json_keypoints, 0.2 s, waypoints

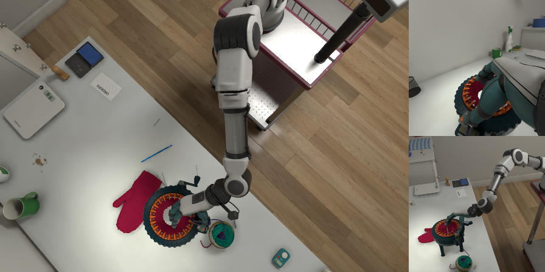R 1065 269 212, 58 34 -74, 63 -77 14, 79, tips 14 -2 124, 21 92 126, 4 93 125, -12 94 122. Camera 937 217 1047, -13 -13 -98, -70 71 0
{"arm": {"points": [995.4, 228.8, 301.5, 1033.4, 307.4, 205.4, 1095.6, 231.4, 219.0], "thumb": [13.9, -1.5, 124.2], "index": [21.2, 92.4, 125.6], "middle": [3.6, 92.8, 125.1], "ring": [-12.4, 93.6, 121.8]}}

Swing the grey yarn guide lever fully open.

{"arm": {"points": [967.8, 212.8, 331.5, 1006.6, 290.5, 235.6, 1067.4, 216.0, 249.0], "thumb": [15.5, 0.6, 124.3], "index": [21.2, 92.4, 125.4], "middle": [3.6, 92.9, 125.1], "ring": [-12.4, 93.8, 121.8]}}
